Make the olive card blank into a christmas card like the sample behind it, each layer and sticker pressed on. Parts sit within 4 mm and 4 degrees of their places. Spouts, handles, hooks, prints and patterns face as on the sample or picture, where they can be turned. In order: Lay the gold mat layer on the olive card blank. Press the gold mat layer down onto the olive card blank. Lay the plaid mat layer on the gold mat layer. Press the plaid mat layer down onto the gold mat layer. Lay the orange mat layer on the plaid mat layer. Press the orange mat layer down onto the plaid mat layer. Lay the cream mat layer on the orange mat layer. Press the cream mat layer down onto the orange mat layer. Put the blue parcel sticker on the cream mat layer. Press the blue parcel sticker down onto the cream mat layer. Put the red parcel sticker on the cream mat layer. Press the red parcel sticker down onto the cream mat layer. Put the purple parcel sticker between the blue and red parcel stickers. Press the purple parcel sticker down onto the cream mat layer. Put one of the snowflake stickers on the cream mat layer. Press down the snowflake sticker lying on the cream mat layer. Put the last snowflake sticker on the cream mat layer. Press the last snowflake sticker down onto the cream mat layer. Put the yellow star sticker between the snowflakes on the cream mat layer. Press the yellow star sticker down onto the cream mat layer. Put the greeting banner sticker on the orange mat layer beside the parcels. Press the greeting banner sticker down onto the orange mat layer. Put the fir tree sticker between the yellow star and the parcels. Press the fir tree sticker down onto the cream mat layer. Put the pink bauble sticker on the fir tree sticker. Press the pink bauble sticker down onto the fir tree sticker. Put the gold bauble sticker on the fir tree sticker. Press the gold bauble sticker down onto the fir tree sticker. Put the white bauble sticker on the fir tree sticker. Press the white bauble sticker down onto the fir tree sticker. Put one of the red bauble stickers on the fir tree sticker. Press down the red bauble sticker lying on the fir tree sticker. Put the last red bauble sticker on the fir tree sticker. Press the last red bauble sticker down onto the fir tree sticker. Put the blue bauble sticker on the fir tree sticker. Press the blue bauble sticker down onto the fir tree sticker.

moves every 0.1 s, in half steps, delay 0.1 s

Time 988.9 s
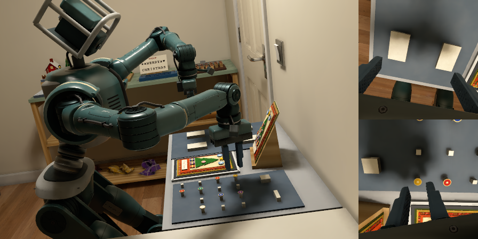C517 R521623511500600500403500475026e467567459 L498605602500600500499500400110e475542674

hold
R500508502
R500518500
R498530500
R498536498
R498526500
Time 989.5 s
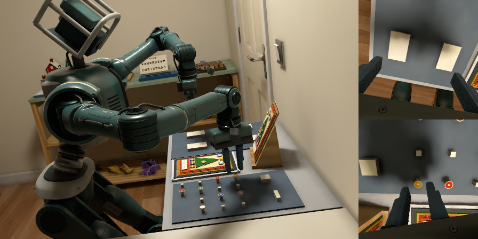C517 R521627511500600500403500475026e467569459 L498605602500600500499500400110e475542674

R500512500
hold
R500500500
R500500500502500500483
hold
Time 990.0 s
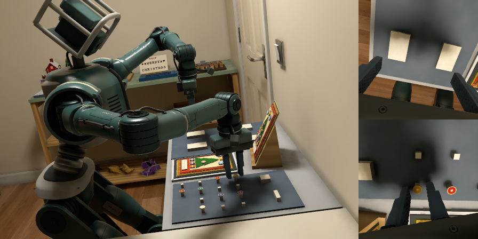C517 R521629511500600500403500475026e467570459 L498605602500600500499500400110e475542674

hold
hold
hold
hold
R500498500
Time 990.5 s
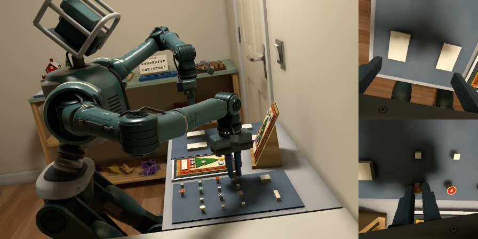C517 R521629511500600500403500475013e467570458 L498605602500600500499500400110e475542674

R500492500
R500486502
R495482509
R487480522
R471486549
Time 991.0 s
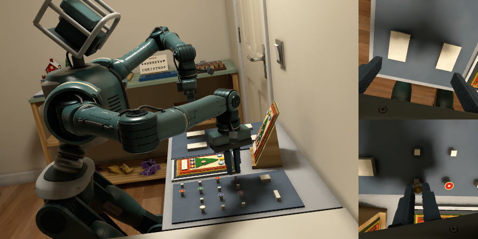C517 R520626513500600500403500475013e467569459 L498605602500600500499500400110e475542674

R457494575
R447498591e531490532
R444500597e538492541
R444500597500500502500
R445500593
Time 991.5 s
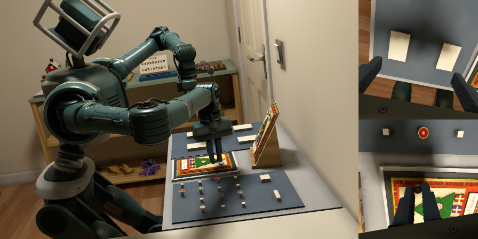C517 R507625535501600500403500475013e475568467 L498605602500600500499500400110e476542674

R458500571
R473500549
R487500524
R495500509
hold
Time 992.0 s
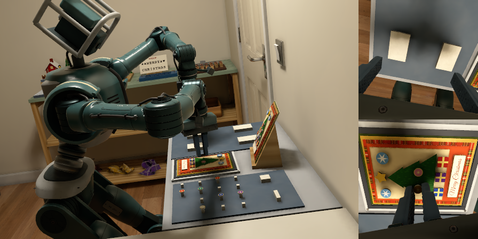C517 R501625547500600500403500475013e480568474 L498605602500600500499500400110e476542674

hold
R500504498
R502510498
R502516498
R502518498
R500512498
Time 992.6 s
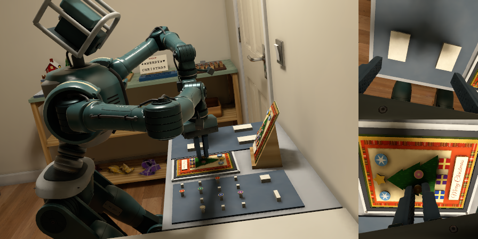C517 R501628546500600500403500475013e480569474 L498605602500600500499500400110e476542674

R500504500500500500510
R500500500500500500506
hold
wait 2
R500494500
R500488500
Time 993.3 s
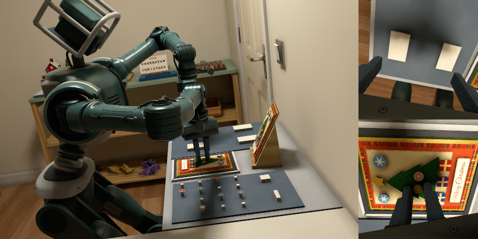C517 R501629546500600500403500475019e480570473 L498605602500600500499500400110e476542674

R500490500
R500496500
hold
R500500500500500500488
hold
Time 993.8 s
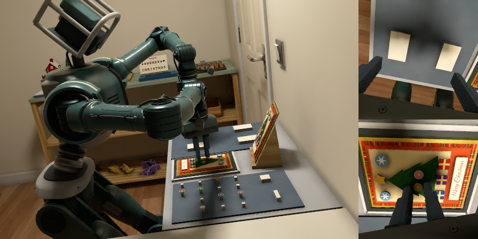C517 R501627546500600500403500475019e480569473 L498605602500600500499500400110e476542674

hold
hold
R500502500
R500508500
R500512500
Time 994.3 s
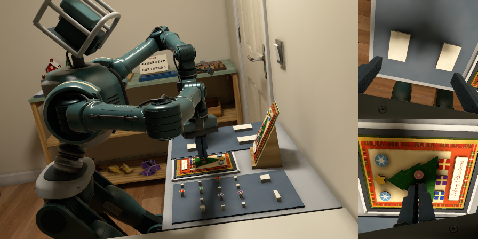C517 R501627546500600500403500475004e480569473 L498605602500600500499500400110e476542674

R500510500
R500508500
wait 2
R500502500
R500494500
R500484498500498500500
R499476494500496500522
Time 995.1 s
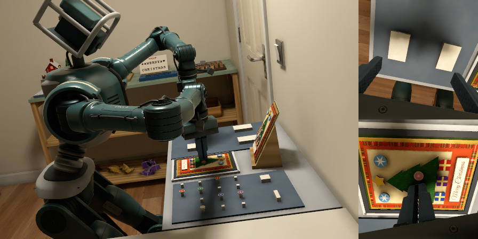C517 R501627546500600500403500475004e480569473 L498605602500600500499500400110e476542674

R498482472500484500500
R496490444500472500500
R493496414502458498500
R491496396502448498500e426492424
R490498388500442498500
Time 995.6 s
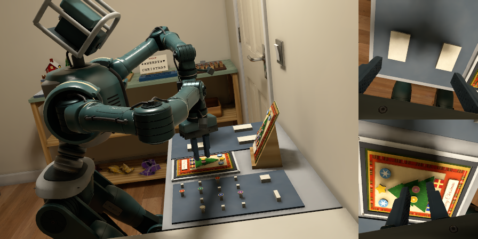C517 R500624533501600501412501453026e469568460 L498605602500600500499500400110e476542674

R491498388500440500500
R491498386500440500500
R491498386500442498500
R489498386500442498500
R492498388498442498500
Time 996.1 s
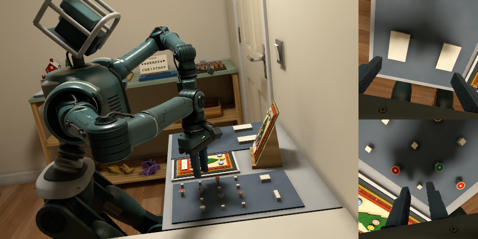C517 R497623503501600501447501415026e444569445 L498605602500600500499500400110e475542674

R492498388498440498500
R492498390498442498500
R492498406500452500500
R493498428500462500500
R498500460498478500500
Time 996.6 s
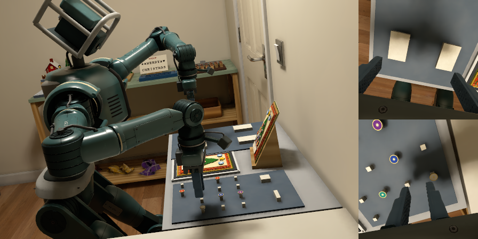C517 R495623476500600501492501400026e427569440 L498605602500600500499500400110e475542674

R500500484498490498500
hold
hold
hold
R500508502
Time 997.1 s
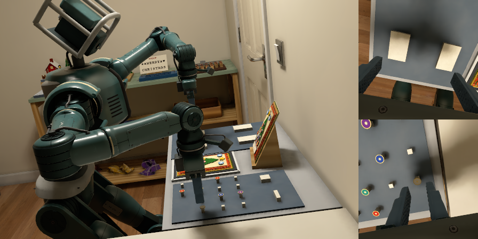C517 R494623472500600500499500400026e426569440 L498605602500600500499500400110e476542674

R500518500
R498530500
R500534500
R500524502
R500510502
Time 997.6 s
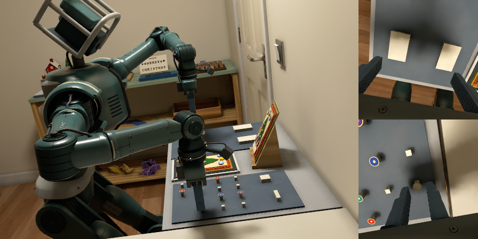C517 R494629473500600500499500400026e426570440 L498605602500600500499500400110e476542674

R500502500
hold
R500500500500500500483
hold
hold
hold
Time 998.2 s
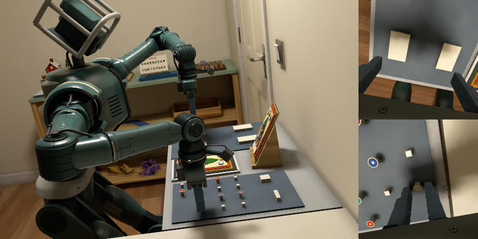C517 R494630473500600500499500400017e426570440 L498605602500600500499500400110e476542674

hold
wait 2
R500494500
R500486502
R499480510
R500480524
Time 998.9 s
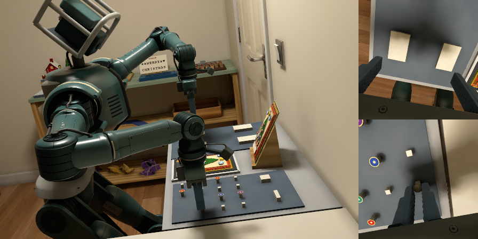C517 R494628473500600500499500400013e426570440 L498605602500600500499500400110e476542674

R502486556500500502500
R503494587e554494508
R502500607e567490516 Le500496500
R501500613
R499500613
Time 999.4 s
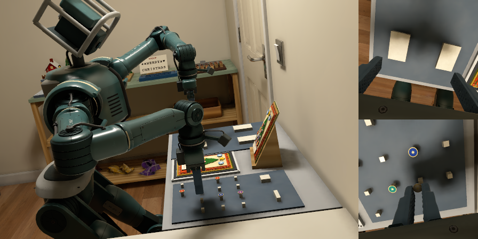C517 R495625489500600500499500400013e436569442 L498605602500600500500500400110e476541674

R499500613
R501500613502500502500
R503500615e594496559
R503500615e593494565
R502500611e588498574
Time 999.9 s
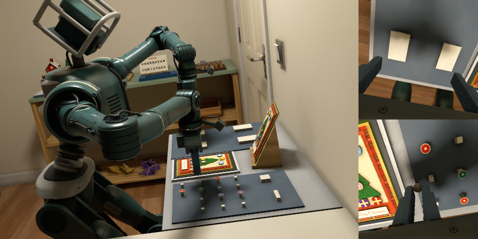C517 R495625522500600500499500400013e464568456 L498605602500600500499500400110e476542673

R501500599e573500570
R500500583e558498564
R500500553
R502500524
R501500506
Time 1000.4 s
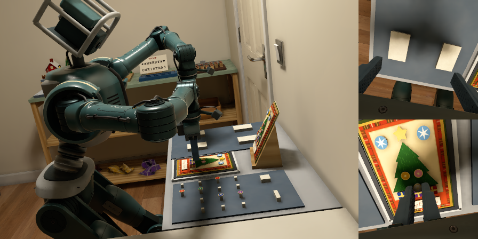C517 R495625542500600500499500400013e477568469 L498605602500600500499500400110e476542673

hold
hold
R500504498
R500510498
R500516500
R502518500
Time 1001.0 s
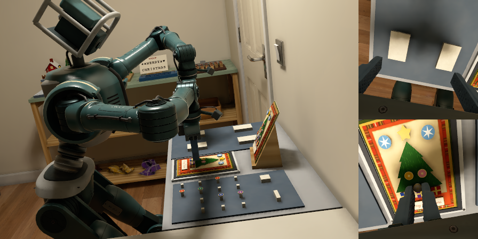C517 R495626543500600500499500400013e477568470 L498605602500600500499500400110e476542674

R502512500
R500506500500500500510
R500500500500500500506
hold
hold
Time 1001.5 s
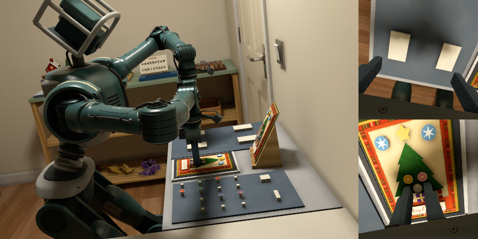C517 R496629543500600500499500400019e477570470 L498605602500600500499500400110e476542674

hold
R500494500
R500488500
R500490500
hold
hold
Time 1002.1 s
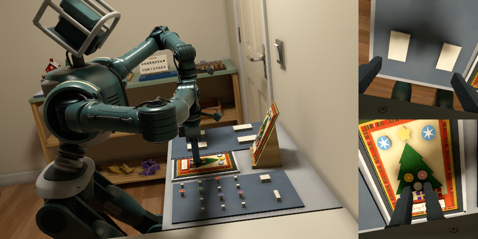C517 R496627543500600500499500400019e477569470 L498605602500600500499500400110e476542674

R500500500500500500488
hold
hold
hold
R500502500
R500508500
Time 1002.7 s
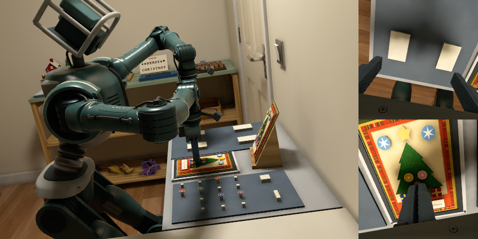C517 R496627543500600500499500400003e477569470 L498605602500600500499500400110e476542674

R500512500
R500510500
R500508500
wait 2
R500502500
R500494500
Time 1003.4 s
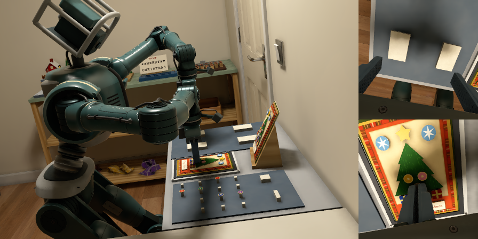C517 R496628543501600500499500400003e477569470 L498605602500600500499500400110e476542674

R500484498
R503476493500500500523
R512480472
R523488448
R533494422
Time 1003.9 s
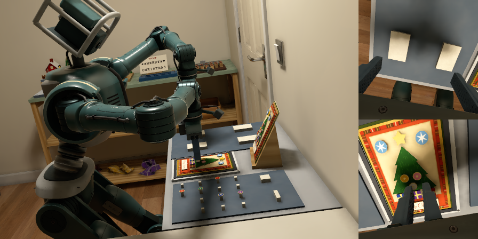C517 R498624538500600500499500400024e474568466 L498605602500600500499500400110e476542674

R541496405
R543496397
R542496401
R533496422
R522498446500500498500
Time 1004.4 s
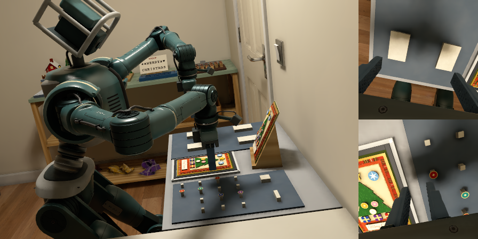C517 R507623515499600501499501400026e463568455 L498605602500600500499500400110e476542674

R512498474
R505500491
hold
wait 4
R500500502
hold
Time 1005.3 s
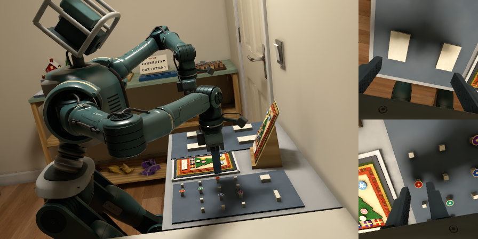C517 R509623510500600501499501400026e460568453 L498605602500600500499500400110e476542674

hold
hold
R500508500e500494502
R500518500
R500528500
R498534500
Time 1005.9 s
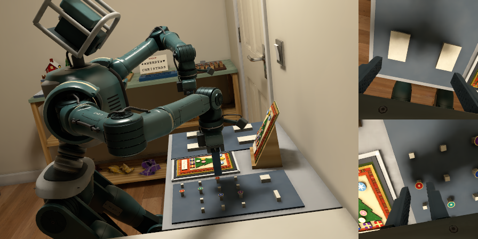C517 R510625510500600501499501400026e460568453 L498605602500600500499500400110e475542674

R500526500
R500510500
R500502500
R500500500500500500483
hold
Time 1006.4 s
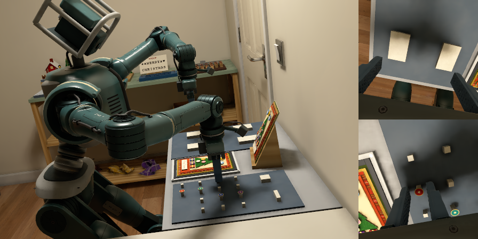C517 R509629510500600501499501400026e460570453 L498605602500600500499500400110e475542674

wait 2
R500500500
hold
R500500500500500500496
R500494500
R500486502
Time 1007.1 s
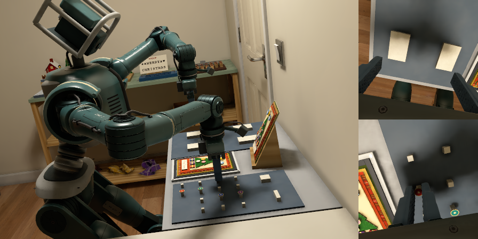C517 R509629510500600501499501400013e460570453 L498605602500600500499500400110e475542674

R499480510
R496480525
R492486556
R491494586
R490500607
